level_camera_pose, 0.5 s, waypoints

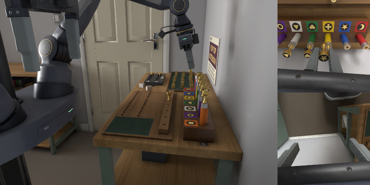R -142 44 338, 0 100 0, 22 0 98, 110. L 203 148 765, 23 97 -8, 30 0 95, 19. Base. Camera 1136, -1 32 95, 100 3 0
R464511335500600500522500598110 L551537441523597492530500595019 B500500500

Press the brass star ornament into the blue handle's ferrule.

L564542456524597495521500598010
